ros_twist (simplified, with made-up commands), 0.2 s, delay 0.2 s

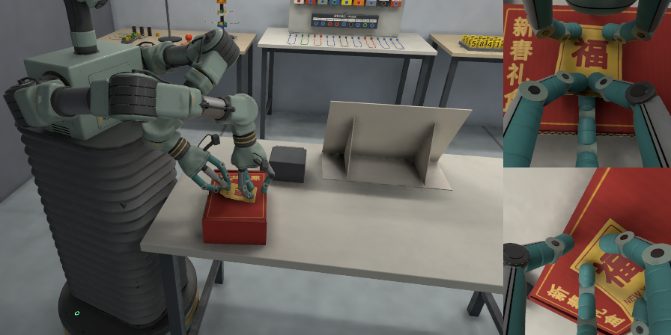R 549 20 873, 16 8 -98, -90 -40 -18, 30, tips 0 -23 147, 20 11 146, -20 11 146. L 471 -10 882, 65 31 -69, 69 -63 36, 2, tips 0 9 147, 8 -3 145, -9 -5 147. Base. Camera 929 -795 1469, -37 78 -50, 90 44 1

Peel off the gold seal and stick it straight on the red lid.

right_twist: {linear: {x: 0.000, y: 0.000, z: 0.000}, angular: {x: 0.00, y: 0.00, z: 0.00}}
right_gripper: {position: 0.031}
right_thumb: {thumb_x: 0.000, thumb_y: 0.000, thumb_z: 0.000}
right_index: {index_x: 0.000, index_y: 0.000, index_z: 0.000}
right_middle: {middle_x: 0.000, middle_y: 0.000, middle_z: 0.000}
left_twist: {linear: {x: 0.003, y: 0.001, z: 0.011}, angular: {x: 0.00, y: 0.00, z: 0.00}}
left_gripper: {position: 0.030}
left_thumb: {thumb_x: 0.000, thumb_y: 0.024, thumb_z: -0.001}
left_index: {index_x: 0.014, index_y: -0.008, index_z: 0.003}
left_middle: {middle_x: -0.037, middle_y: -0.022, middle_z: -0.002}
cmd_vel: {linear: {x: 0.000, y: 0.000}, angular: {z: 0.00}}
